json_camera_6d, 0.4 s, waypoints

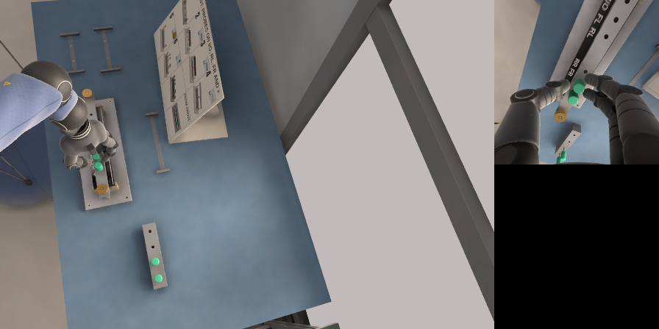R -419 -20 1055, -16 34 93, 76 -55 34, 24, tips 0 -23 176, 15 23 177, -15 23 178. Base. Camera 2002, 16 -34 -93
{"arm": {"position": [-0.419, -0.020, 1.055], "rotation": [-0.626, -0.760, 0.175, 0.763, -0.551, 0.337], "gripper": 0.024, "thumb": [0.000, -0.023, 0.176], "index": [0.015, 0.023, 0.177], "middle": [-0.015, 0.023, 0.178]}, "base": [0.000, 0.000, 0.000]}

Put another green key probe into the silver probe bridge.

{"arm": {"position": [-0.418, -0.022, 1.050], "rotation": [-0.626, -0.760, 0.175, 0.763, -0.551, 0.337], "gripper": 0.028, "thumb": [0.000, -0.025, 0.176], "index": [0.015, 0.024, 0.178], "middle": [-0.015, 0.025, 0.178]}, "base": [0.000, 0.000, 0.000]}
